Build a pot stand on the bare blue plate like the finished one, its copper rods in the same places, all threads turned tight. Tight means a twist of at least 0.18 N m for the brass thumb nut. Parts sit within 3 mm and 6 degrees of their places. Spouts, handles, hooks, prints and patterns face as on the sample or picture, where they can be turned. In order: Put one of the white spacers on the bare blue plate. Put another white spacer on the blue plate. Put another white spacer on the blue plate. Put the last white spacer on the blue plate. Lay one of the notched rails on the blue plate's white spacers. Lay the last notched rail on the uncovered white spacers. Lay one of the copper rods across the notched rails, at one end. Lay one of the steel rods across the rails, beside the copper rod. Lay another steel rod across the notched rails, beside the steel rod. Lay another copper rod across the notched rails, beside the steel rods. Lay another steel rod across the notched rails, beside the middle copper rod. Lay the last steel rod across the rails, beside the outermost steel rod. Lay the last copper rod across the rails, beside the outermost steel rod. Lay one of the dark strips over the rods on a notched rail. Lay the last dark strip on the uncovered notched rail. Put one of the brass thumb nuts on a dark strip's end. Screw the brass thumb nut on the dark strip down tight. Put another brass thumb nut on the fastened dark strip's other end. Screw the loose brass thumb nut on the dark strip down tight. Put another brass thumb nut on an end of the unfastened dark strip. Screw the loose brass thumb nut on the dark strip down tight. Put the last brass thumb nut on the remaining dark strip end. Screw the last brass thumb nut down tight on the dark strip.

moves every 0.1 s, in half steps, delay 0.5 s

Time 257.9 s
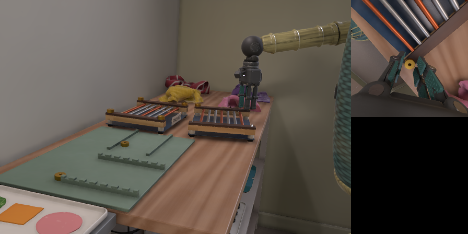C514 R571573604500600500445500584032e689492598

R500498500500400500500
R500498500500400500500
R499500497500414500483
R499500497500452500500
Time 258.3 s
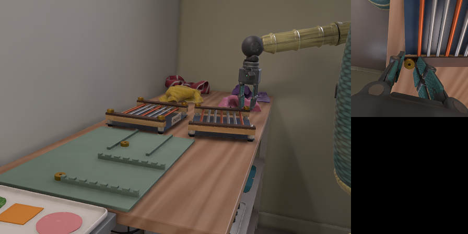C514 R571573604500600500403500523032e689492598

hold
hold
hold
R501498498500500500491
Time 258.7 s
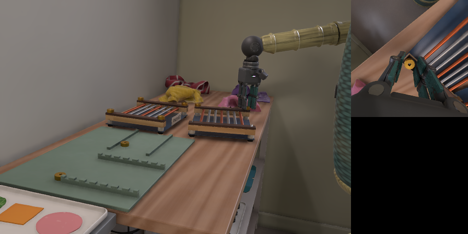C514 R571573604500600500412500453031e689491598

hold
hold
R500498500500542500500
R498498499500584500500
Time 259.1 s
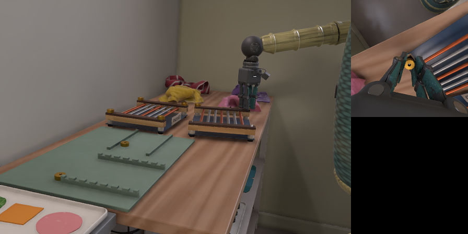C514 R571573604501600500415500448022e689491598

R500498500500598500500
R500498500500600500500e503506499
R501498498500600500500
R501498498501600498500
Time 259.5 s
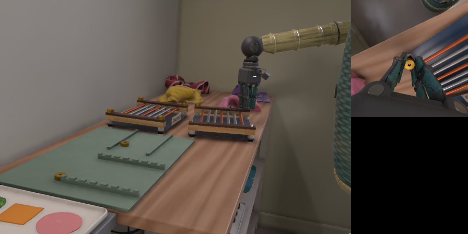C514 R571573604500600500409500459022e689491598

R501498498501600498500
R501498498501600498500e497504501
R501498498501598498500
R501498498501598498500
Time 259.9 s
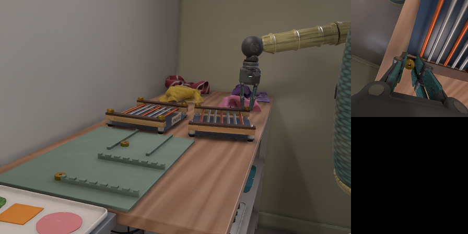C514 R571573604500600500405500532022e689492598

R501498498501600498500
R501498498501600498500
R501498498499600497500
R501498498499600497500
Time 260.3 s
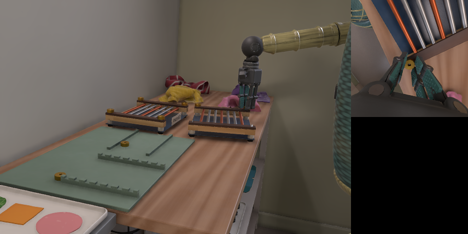C514 R571573605499600500454500589022e689493598

R501498496501598498500
R501498496501598498500
R501498496501600498500
R501498496501600498500e500502500
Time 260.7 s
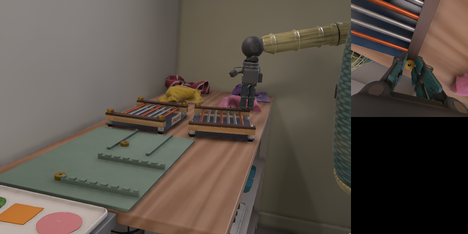C514 R571573605500600500528500596022e689492598

R501498496501600498500
R501498496501600498500
R500498496499598497500
R500498496499598497500
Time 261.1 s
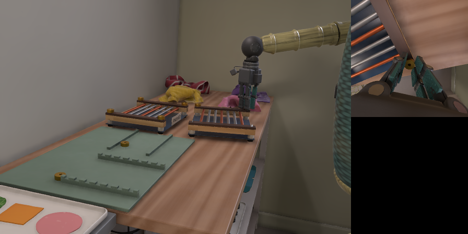C514 R571573605500600500586500551022e689492598

R500498496501600498500
R500498496501600498500e502502501
R499498497500600500500
R499498497498598499510
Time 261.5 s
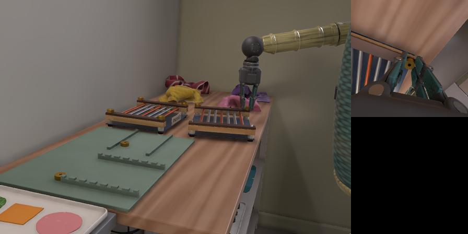C514 R571573605500600500597500477022e689492598

R499498497498572499500
R499498497500532500500
R501500498500480500500
R501500498500434500500
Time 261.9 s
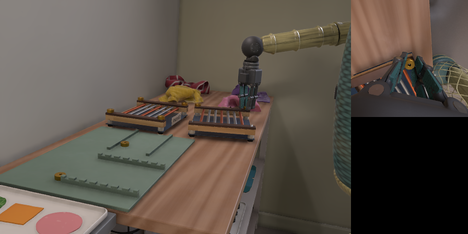C514 R571573605500600500554500416021e689492598

R500498500500408500500
R498498499500400500500
R499498497499400502500
R501498498499400502500
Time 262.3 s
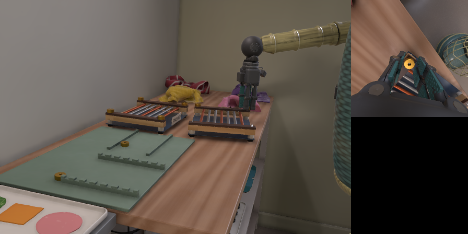C514 R571573604500600500532500405032e689492598

R501500498500402500500
R498500499500402500500e502502501
R498498499500400500500
R501498498500400500500
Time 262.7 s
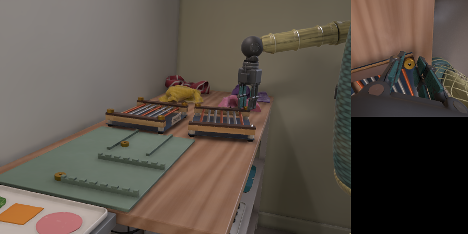C514 R571573604500600500587500451032e689491598

R501498498500400500500
R501500498500400500500
R498500499500400500500
R498498499499402502500
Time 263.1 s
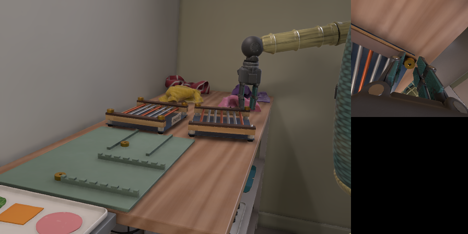C514 R571573605500600500597500524032e689492598

R501498498499402502500
R501498498500402500500
R499500497500400500500e502504501
R498500499500400500500
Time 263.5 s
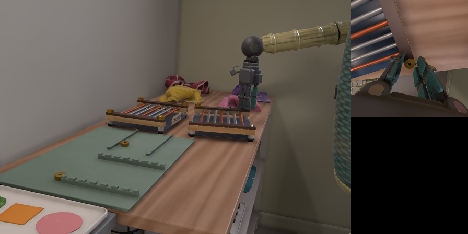C514 R571573604500600500553500585032e689491598

R501500498500400500500
R501498498499400502500
R501498498499400502500
R498498499500402500500
